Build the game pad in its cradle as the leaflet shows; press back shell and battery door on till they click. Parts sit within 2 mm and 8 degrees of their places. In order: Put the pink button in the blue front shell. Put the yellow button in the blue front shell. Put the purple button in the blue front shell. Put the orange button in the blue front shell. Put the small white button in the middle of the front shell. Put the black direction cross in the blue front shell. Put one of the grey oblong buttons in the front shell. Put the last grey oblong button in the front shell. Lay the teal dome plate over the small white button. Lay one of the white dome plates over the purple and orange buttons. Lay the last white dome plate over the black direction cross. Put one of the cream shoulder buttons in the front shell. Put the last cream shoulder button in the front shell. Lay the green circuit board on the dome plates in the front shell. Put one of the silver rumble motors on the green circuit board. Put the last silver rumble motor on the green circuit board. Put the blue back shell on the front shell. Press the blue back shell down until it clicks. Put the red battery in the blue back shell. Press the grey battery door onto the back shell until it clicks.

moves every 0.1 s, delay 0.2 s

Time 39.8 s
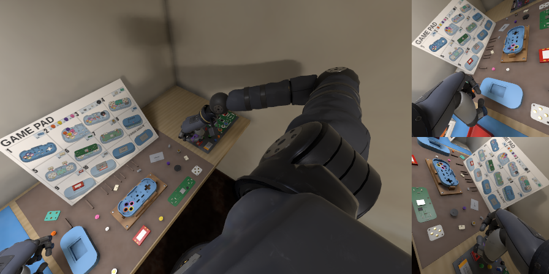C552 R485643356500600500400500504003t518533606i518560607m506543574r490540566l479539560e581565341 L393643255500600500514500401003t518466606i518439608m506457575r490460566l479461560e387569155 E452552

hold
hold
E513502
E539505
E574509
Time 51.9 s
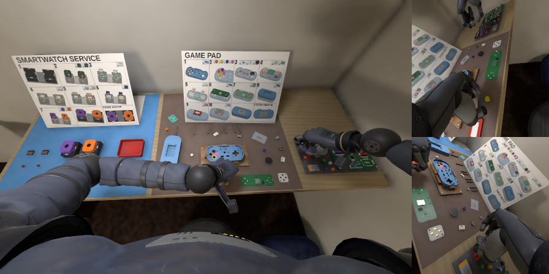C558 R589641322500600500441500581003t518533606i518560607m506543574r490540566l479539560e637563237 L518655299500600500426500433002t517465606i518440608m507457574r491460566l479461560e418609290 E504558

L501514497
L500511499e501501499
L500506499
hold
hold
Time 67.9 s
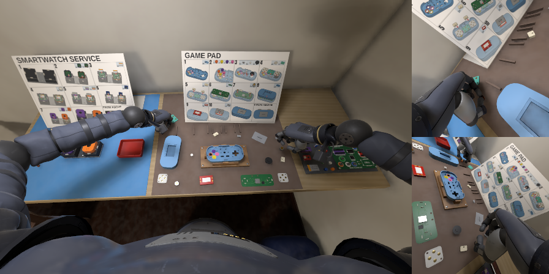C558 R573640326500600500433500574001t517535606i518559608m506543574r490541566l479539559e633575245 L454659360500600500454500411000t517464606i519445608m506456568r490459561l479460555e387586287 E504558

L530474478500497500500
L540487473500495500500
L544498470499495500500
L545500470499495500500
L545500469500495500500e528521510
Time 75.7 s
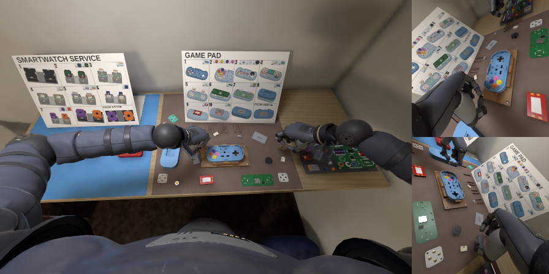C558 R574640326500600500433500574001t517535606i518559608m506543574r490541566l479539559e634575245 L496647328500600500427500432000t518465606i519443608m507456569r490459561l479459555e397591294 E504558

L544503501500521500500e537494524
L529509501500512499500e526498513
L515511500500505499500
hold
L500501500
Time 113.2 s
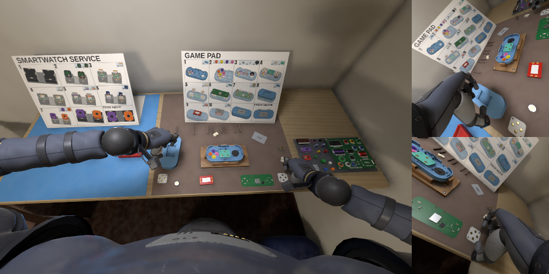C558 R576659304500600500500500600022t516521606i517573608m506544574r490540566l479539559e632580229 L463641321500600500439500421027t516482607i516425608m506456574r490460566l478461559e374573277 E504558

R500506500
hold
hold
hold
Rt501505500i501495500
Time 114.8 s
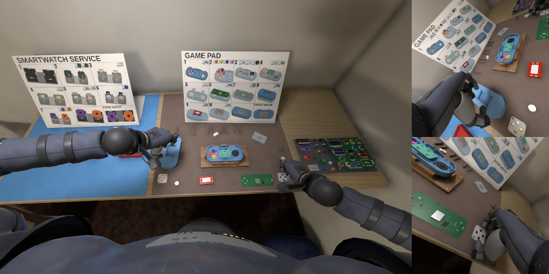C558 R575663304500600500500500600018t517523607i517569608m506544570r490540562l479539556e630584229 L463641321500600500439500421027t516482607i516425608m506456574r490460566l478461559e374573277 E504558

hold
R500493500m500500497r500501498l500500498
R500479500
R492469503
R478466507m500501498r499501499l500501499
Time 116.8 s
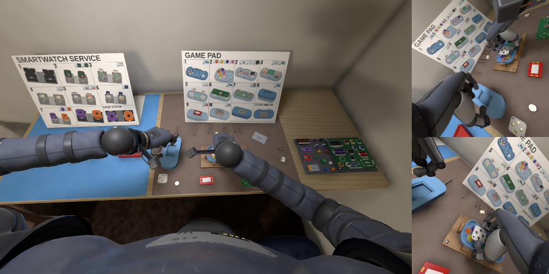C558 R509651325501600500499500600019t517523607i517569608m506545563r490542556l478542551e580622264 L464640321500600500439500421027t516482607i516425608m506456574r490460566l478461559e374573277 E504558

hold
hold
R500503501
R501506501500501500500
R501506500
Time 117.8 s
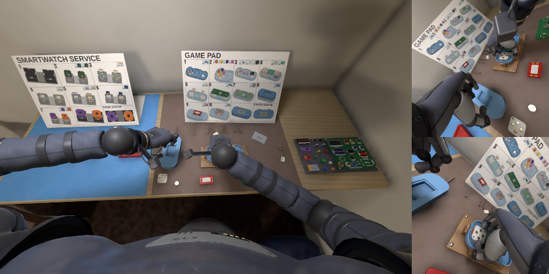C558 R508655326500600500499500600019t517523607i517569608m506545563r490542556l478542551e578623263 L463640321500600500439500421027t516482607i516425608m506456574r490460566l478461559e374573277 E504558

Rt500499500i500499500 L495513486500521500500t500496499i501504499m500500499r500500499l500500499
Rt500498500i500502500 L493519480500529500500t500498500i500501500m500500501r501500500l501500500
R500500500 L492522477499534500500t500497499i500503499m500500499r500500499l501500499
R501491500t500498500 L492522478499535499500t500501500i500501500m500500501r500500501l500500501e499484507
R503479500 L493520480500533499500t500499499i500503499m500500499r500500499l500500499e502487511
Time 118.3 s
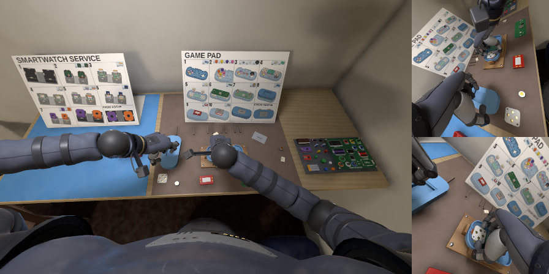C558 R508655326500600500499500600019t517523607i517569608m506545563r490542556l478542551e578623263 L462645316499600500420500440023t516480606i517427607m506456574r490460565l478461559e372570275 E504558

R512475501500497500500i500501500m500499504r500500503l500499503 L494518482500529500500t500501500i500499500m500500501r500500501l500500501e504492512
R530481500500490500500t500501500m500498507r500499504 L495516484500525500500
R546486500500484500500m500498508r500497505l501498506 L497511488500518500500t500500501i500498501
R554491499500482500500m500500506r500499506l500499503 L499504494500509500500
R556494500500482500500m500501504 L500501498
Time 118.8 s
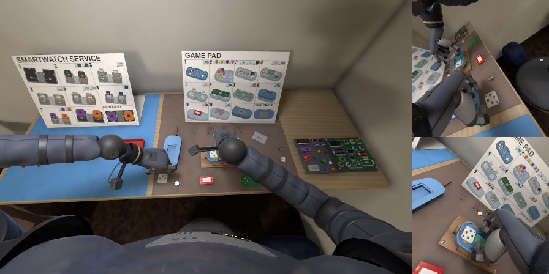C558 R514647326500600500493500600022t517521607i517572608m506544566r490542558l478541553e585620264 L458656305500600500400500493022t516479606i517428607m506456574r490460566l479461559e373566279 E504558

R555496500499482500500m500501503r500501503l500500502
R553496500499483501500r500500502e555454481
R553495500500483501500
R555495499500483500500r500500501l500500502
R555496499500482500500
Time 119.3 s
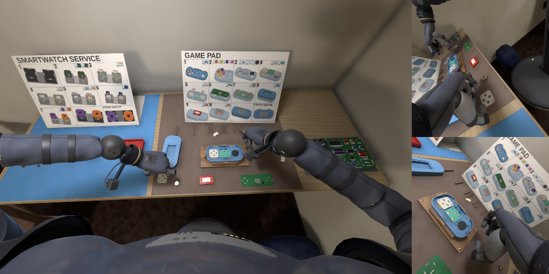C558 R543643326501600500460500592021t517522607i517572608m506544574r490541565l478540557e617601255 L457657304500600500400500501022t516479607i517427608m506456574r490460566l479461560e373566280 E504558

R550496500500484501500
R540496501500488501500l501499501
R526497500500492500500
R511499500500496500500
hold
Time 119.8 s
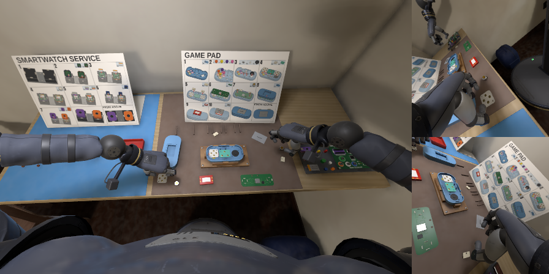C558 R570640326500600501435500576021t517522607i517572608m506544574r490540566l478539559e632577245 L457657304500600500400500501022t516479607i517427608m506456574r490460566l479461560e373566280 E504558

hold
hold
hold
L500507498
L500514496500499500500
R500500500 L500514497
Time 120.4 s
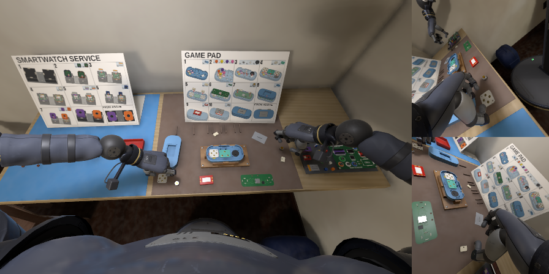C558 R573640326500600501433500574021t517522607i517572608m506544574r490540566l479539560e633575245 L457657304500600500400500501022t516479607i517427608m506456574r490460566l479461560e373566280 E504558

L500511499
L500506500
hold
hold
Lt501496500i500504500
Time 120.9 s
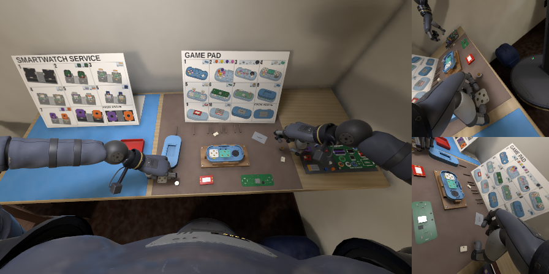C558 R573640326500600501433500574021t517522607i517572608m506544574r490540566l479539560e633575245 L458663303500600500400500500022t516479607i517427608m506456574r490460566l479461560e374569281 E504558

Lt501495500i500505500
hold
Lt500500499i500501500
Lt500499499i501503499m500500499r500500499l500500499
Lt500497498i501505498m500500497r500500497l500500498
Lt500495498i501506497l501500497
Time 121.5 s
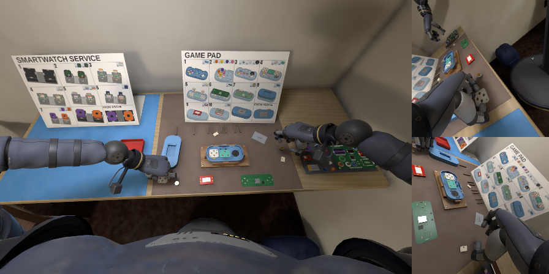C558 R573640326500600501433500574021t517522607i517572608m506544574r490540566l479539560e633575245 L458663303500600500400500500018t517476607i517430608m506456574r490460566l479461560e374569281 E504558

Lm500500497r500500497
Lt500493498i501507498m500500497r500500497l501499497
Lm500500497r500500497
Lm500500497r500500497l500500498
L501498500m500500497r500500497l500500498
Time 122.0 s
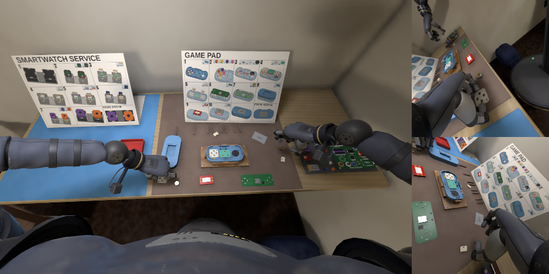C558 R573640326500600501433500574021t517522607i517572608m506544574r490540566l479539560e633575245 L457663303500600500400500500019t517477607i517430607m506456570r490460563l479461556e374569281 E504558

L504488501
L510479503500498500500m500500497r500499497l500499498
L519484507500490500500
L528493509500481500500t501493498m501500497l500499498e507519502
L534498510500476500500m500499498r499499499e510536496
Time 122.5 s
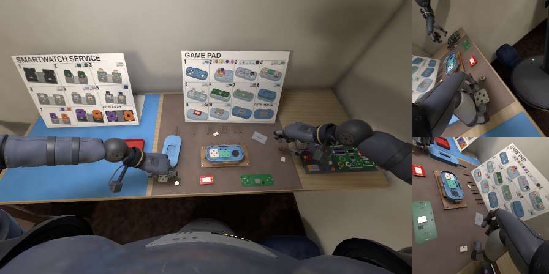C558 R573640326500600501433500574021t517522607i517572608m506544574r490540566l479539560e634575245 L460659304500600500400500499018t517477607i517430608m506456566r490460559l479460553e374567281 E504558

L538500513500471500500e517548493
L538504514500471500500e523549496
L527512511501482500500r500499499l500499500
L515517506501494500500
L506514502
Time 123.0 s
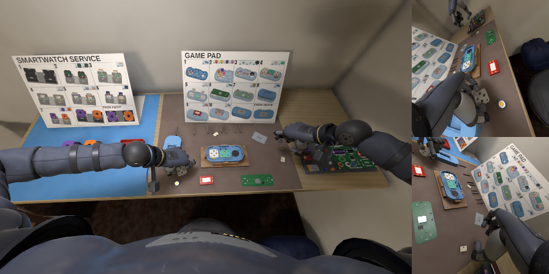C558 R573640326500600501433500574021t517522607i517572608m506544574r490540566l479539560e634575245 L478658310500600499410499456019t517477607i517431608m506455563r490458557l478459551e382586280 E504558

L501507500
L499503499
hold
L500501500
hold
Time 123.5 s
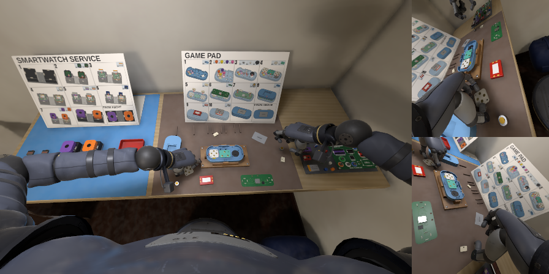C558 R573640326500600501433500574021t517522607i517572608m506544574r490540566l479539560e633575245 L481663311500600500413500451019t517477607i517431608m506455563r490458556l478458551e386592281 E504558

hold
Lt500494498i501506498r500499500
Lt500497499i500503499
Lt500501500i500499500r500501500
Lt500502500i500498500r500501500
Lt500503500i500497500
Li500497500m500500501r500500501l500500501
Lm500500502l500501501
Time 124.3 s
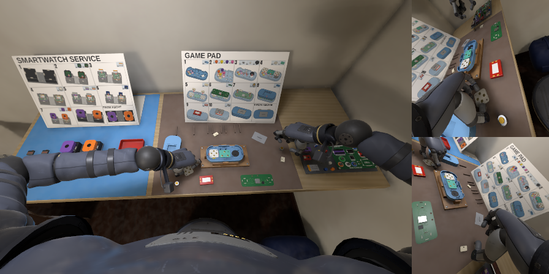C558 R573641326500600501433500574021t517522607i517572608m506544574r490540566l479539560e633575245 L481664312500600500413500451020t517478607i517430608m506455563r490458556l478458551e386592281 E504558

Li500498500
Li499498500
Li499499500
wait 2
R489501498 L500492500
R474502496499502500500 L500480500
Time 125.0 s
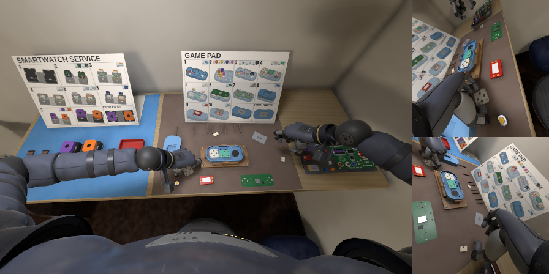C558 R573640326500600501433500574021t517522607i517572608m506544574r490540566l479539560e633575245 L481664311500600500413500451024t517480607i516426608m506455565r490458557l478459552e386592281 E504558

R460503493499503500500 L497468501t499500500i500501500m500501504r500500502l501501502
R450503492500504500500 L492460502500499500500m500501505r500503504l501502503
R444503491500504500500 L481463505500495500500m500500506r500501506l501502503
R443503491500504500500 L468472508500488500500m500500505r500500504l501502503
R444503491501505500500 L459481510500485500500t500499499m500500504r500499503l501501503
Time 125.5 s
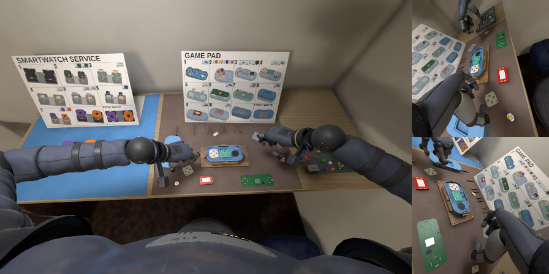C558 R554642323500600500436500577021t517522607i517572608m506544574r490540566l479539560e629584249 L479649312500600500413500450023t516480607i516427608m506456569r490460560l478460554e382586281 E504558

R444503491501505500500 L455486511500485500500r500500502l500500502
R444503491500504499500 L455489511499485500500r500500502
R444504491500504499500 L456490511499486500500r500500502l500500501
R444503492500504500500 L463491510500488500500l500500502
R444503491500504500500 L472492508500491500500
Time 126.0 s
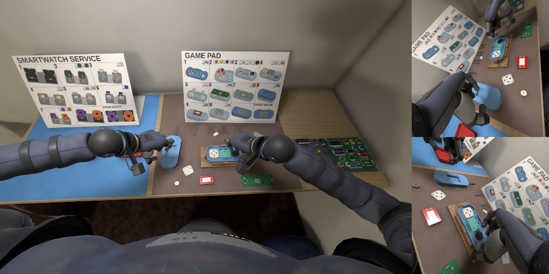C558 R524644318500600500443500582021t517522607i517572608m506544574r490540566l479539560e610606259 L456640318500600500430500428022t516479606i517427608m506456574r490459565l479461558e370572269 E504558

R444504491500504500500e448523514 L484495505500494500500l500499501
R444504491500504500500e447519512 L494498502
R448509492500504500500e450515506
R453517492500504500500e456512500
R469525494
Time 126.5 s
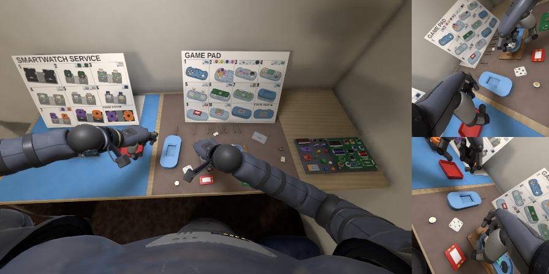C558 R493646314500600500450500586021t517522607i517572608m506544574r490540566l479539560e582620266 L446637321501600500439500420022t516479606i517427608m506456574r490459566l478461559e365564262 E504558

R488529497501501500500
R499522500
R502509500 L501500500
hold
hold
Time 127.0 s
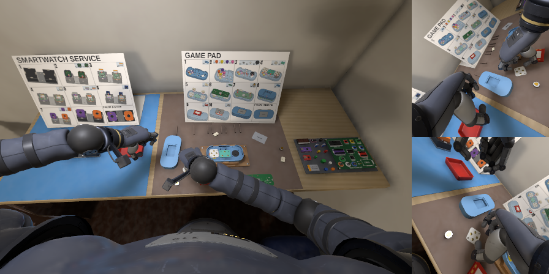C558 R483658312501600500453500588021t517522607i517572608m506544574r490540566l479539560e569624264 L446637321500600500439500421022t516479606i517427608m506456574r490459566l478461559e365564262 E504558

hold
hold
R499507500
R497514499
R497514499
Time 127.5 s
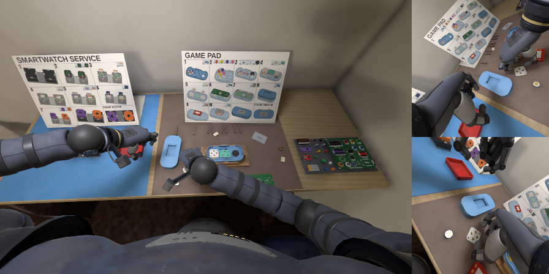C558 R483658312500600500452500588021t517522607i517572608m506544574r490540566l479539560e570624264 L446637321500600500439500421022t516479606i517427608m506456574r490459566l478461559e365564262 E504558

R498510500
R499505500
hold
hold
hold
R500502500
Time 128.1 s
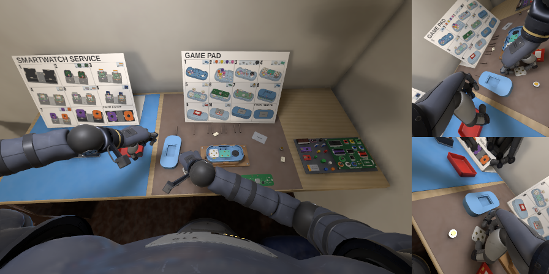C558 R481663312500600500452500588021t517522606i517572608m506544574r490540566l479539560e569625262 L446637321500600500439500421022t516479606i517427608m506456574r490459566l478461559e365564262 E504558

Rt500499501
hold
hold
Rt501504501i500494500
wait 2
Rt501503500i501494499
Ri500499499
Rt500502500
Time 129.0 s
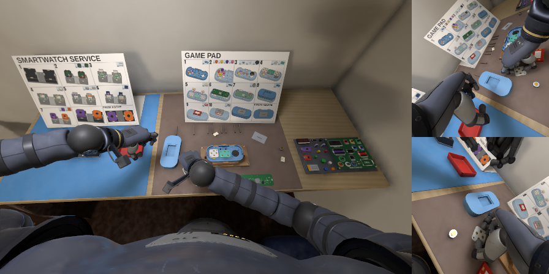C558 R481663312500600500452500588016t517525606i517568608m506544574r490540566l479539560e568625262 L446637321500600500439500421022t516479606i517427608m506456574r490459566l478461559e365564262 E504558

Rt500503500
Rt500503501
Rt500503501
Rt500503501
hold
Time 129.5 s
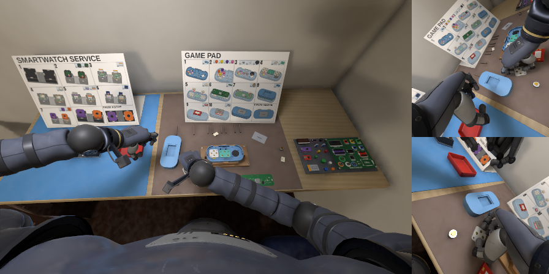C558 R481663312500600500452500588012t517529606i517567608m506544574r490540566l479539560e568625262 L446637321500600500439500421022t516479606i517427608m506456574r490459566l478461559e365564262 E504558

Rt500502501
hold
Rt500499500i500498499
Rt501501499i501495498m500500498r500500498l500501498
Rt501503498i501493497m500500497r500500497l501500497
Rm500500497
Rt501503499i501495498m500500497r500500497l501500497
Rt500502500m500500497r500500497
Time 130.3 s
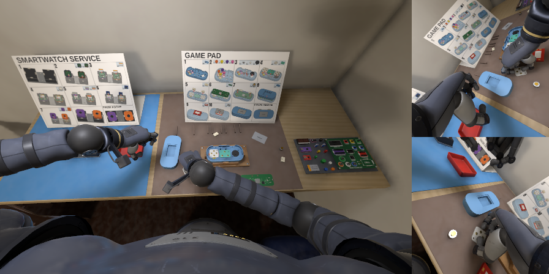C558 R481663312500600500453500588007t517532605i518565607m506544572r490540564l479539558e569625262 L446637321500600500439500421022t516479606i517427608m506456574r490459566l478461559e365564262 E504558

Rt500500501i500499501m500500497l500500498
Rt500500501m500500497r500501497l500501498
Rt500498501i500501501m500500499r500501499
Rt499493502i499506501m500500502r500500502l500500501
Rt499488502i498511502m500500506r500498503l500499504
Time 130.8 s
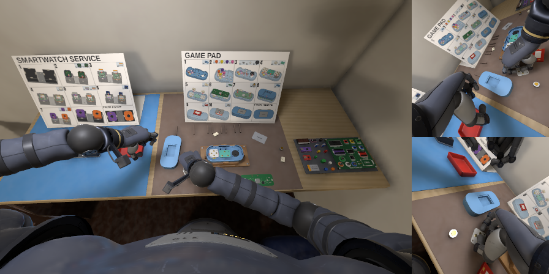C558 R481663312500600500452500588002t518535604i518560606m506544567r490540560l479539555e569625262 L446637321500600500439500421022t516479606i517427608m506456574r490459566l478461559e365564262 E504558

Rt499489501i498511502m500500506r499499506l500499503
Rt499489502m500500505
Rt499491502l500500502
Rt500492502i500501500r500501501
Rt500494502
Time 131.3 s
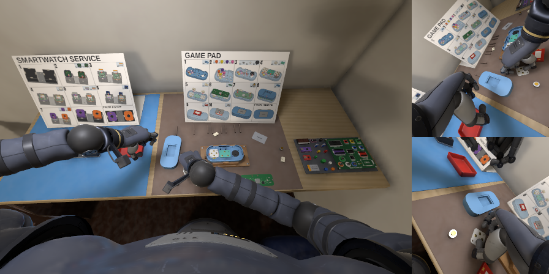C558 R482663312500600500453500588018t517524605i517572608m506543573r490539565l479539557e569625262 L446637321500600500439500421022t516479606i517427608m506456574r490459566l478461559e365564262 E504558

R501502499l500500501
hold
hold
R501497499t501498501
R502491500
R502487501t500501500
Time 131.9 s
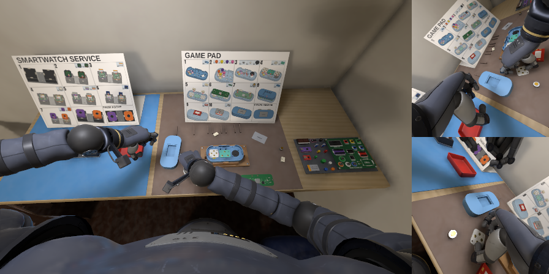C558 R481663312500600500452500588024t516519607i517573608m506543574r490540566l478539559e569625262 L446637321500600500439500421022t516479606i517427608m506456574r490459566l478461559e365564262 E504558

R502487502t500503499
R502492502t500503499
R501497501
hold
Rt500501500
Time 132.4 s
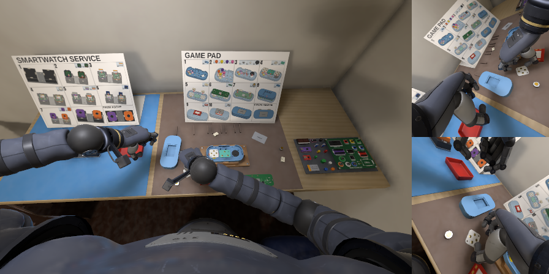C558 R482658312500600500453500588024t517519607i517573608m506543574r490540566l478539559e569625263 L446637321500600500439500421022t516479606i517427608m506456574r490459566l478461559e365564262 E504558

R500501499
R500506496500499500500
R500513494500498500500
R500514495
R500511497500499500500e504500499
hold
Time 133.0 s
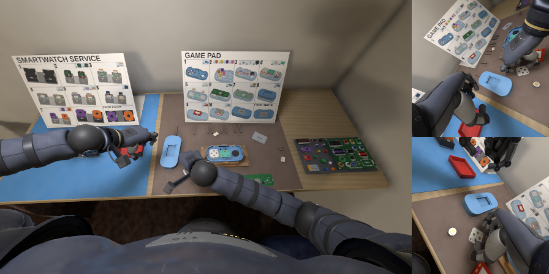C558 R482661310500600500451500587022t517521607i517573608m506543574r490540566l478539559e570625262 L446637321500600500439500421022t516479606i517427608m506456574r490459566l478461559e365564262 E504558

hold
R500500500
hold
Rt500504500i500496500
Rt500505500i500495500
Ri501495500
Rt500499500i500499500
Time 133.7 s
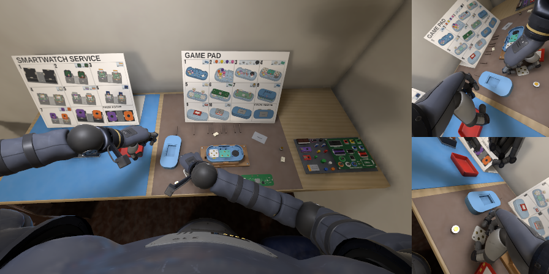C558 R482663310500600500450500587021t517521607i517572608m506543574r490540566l478539559e570625262 L446637321500600500439500421022t516479606i517427608m506456574r490459566l478461559e365564262 E504558

Rt500501499i500497499m500500499r500500499
Rt500504498i501495498m500500497r500500497l501501498
Rt500506498i501494498
Rm500500497r500500497l501501497
Rt501507498i501493498m500500497r500500497
Ri501493497m500500497l500500498
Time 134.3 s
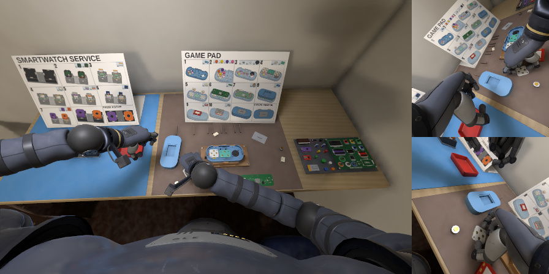C558 R482663310500600500450500587018t517523607i517569608m506543572r490540564l479540558e570625262 L446637321500600500439500421022t516479606i517427608m506456574r490459566l478461559e365564262 E504558

Rm500500497r500500497l500500498
R501498500
R501485500m500500497r500501497l500501498
R503471501500501500500
R515466506500505500500m500500497r500501497l500501498
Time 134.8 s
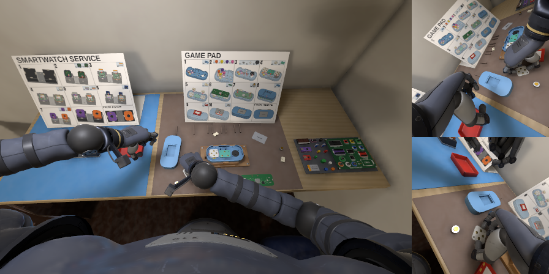C558 R482663310500600500450500587018t517523607i517569608m506544568r490540560l479540555e571625262 L446637321500600500439500421022t516479606i517427608m506456574r490459566l478461559e365564262 E504558

R531470511500509500500
R544482516500513500500
R551494518500515500500m500501498r500501499l500501498e530494494
R554500518500516500500e532493492
R554501519500517500500e530492490
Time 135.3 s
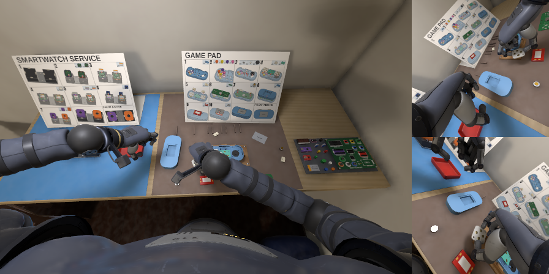C558 R495649314500600500462500592018t517523607i517569608m506544564r490541557l478541552e577623263 L446637321500600500439500421022t516479606i517427608m506456574r490459566l478461559e366564262 E504558

R553501519500517500500
R550501518500516500500
R538508513500512499500
R524514508500507499500
R511510504
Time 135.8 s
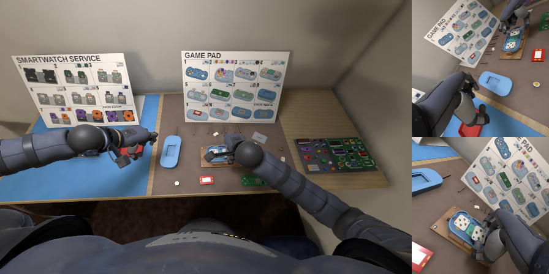C558 R523649325499600500492500600019t517523607i517569608m506545563r490542556l478542550e592619257 L446637321500600500439500421022t516479606i517427608m506456574r490459566l478461559e365564262 E504558

R503503501
R500500500
hold
R500500500
R500503500
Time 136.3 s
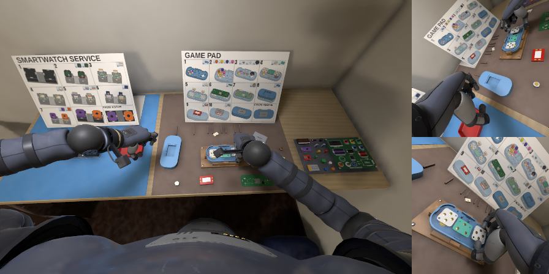C558 R530653327500600500498500600019t517523607i517569608m506545563r490542556l478542550e595618255 L446637321500600500439500421022t516479606i517427608m506456574r490459566l478461559e365564262 E504558

R500505500
R500506499
R500505499
hold
R500501500
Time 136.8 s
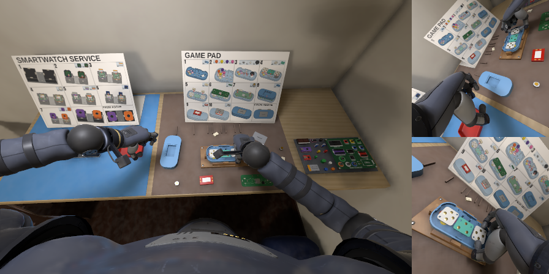C558 R530655327500600500498500600019t517523607i517569608m506545563r490542556l478542550e595619254 L446637321500600500439500421022t516479606i517427608m506456574r490459566l478461559e365564262 E504558

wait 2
Rt500504499i501496499
Rt500499500i500499500
Rt500498500i500502500
hold
Rt500498500
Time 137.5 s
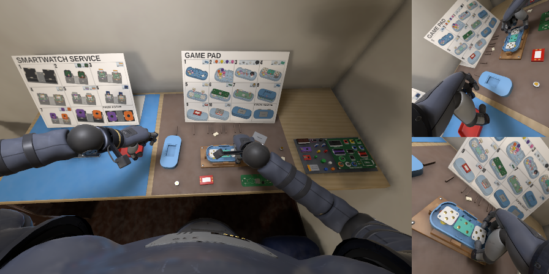C558 R530655327500600500498500600019t517523607i517569608m506545563r490542556l478542550e595619254 L446637321500600500439500421022t516479606i517427608m506456574r490459566l478461559e365564262 E504558

hold
R500500499500501500500
Rt500498501
R501493500
R502481500
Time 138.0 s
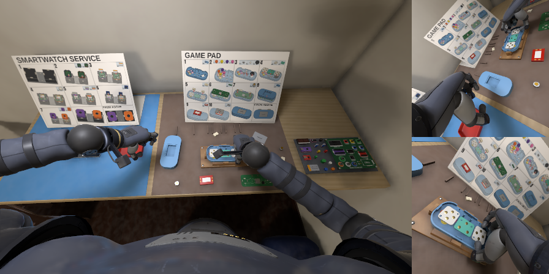C558 R530655327500600500499500600022t517521606i517571608m506545563r490542556l478542550e595619254 L446637321500600500439500421022t516479606i517427608m506456574r490459566l478461559e365564262 E504558

R511477500500493500500t500501500i500501500m500499504r500499502l500499501
R525483499500482500500m500499506r500498506l501498505
R538491498500473500500m500500507l500498504e556460492
R547496496500468500500t499501499m500500506l501498506
R551498496499466501500m500500505r500500502
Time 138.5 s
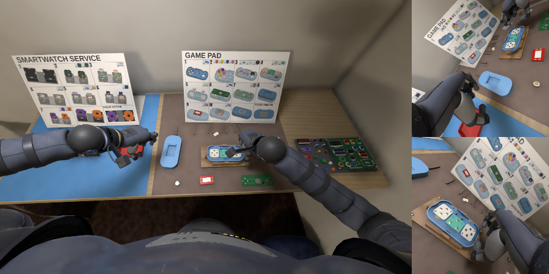C558 R537647326501600500481500598022t517521607i517572608m506543567r490541560l478541553e603614255 L446637321500600500439500421022t516479606i517427608m506456574r490459566l478461559e366564262 E504558

R550499497499466501500m500500504r500500502l501499504
R547499498500468501500r500500502
R545499499500471501500r500500502
R544500499500472501500r500500502
R540507499500474501500
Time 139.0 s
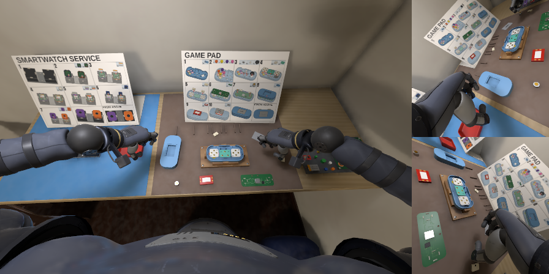C558 R562646324501600500428501569021t516522606i517572608m506544574r490540564l479539559e628585249 L446637321500600500439500421022t516479606i517427608m506456574r490459566l478461559e365564262 E504558

R533515499500477501500
R520521499500486500500e497505504
R507524499500494500500e496507504
R501517500
R500507500
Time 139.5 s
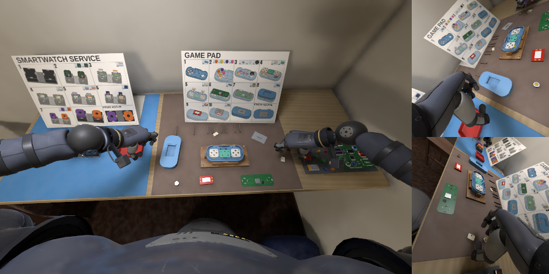C558 R579653324500600500408500538021t516522606i517572608m506544574r490540566l479539559e631580248 L446637321500600500439500421022t516479606i517427608m506456574r490459566l478461559e365564262 E504558

hold
R500500499
R500501499t500502500i500497500
R499506499500496500500t500505500i500495500
R498513498500491500500t501505500
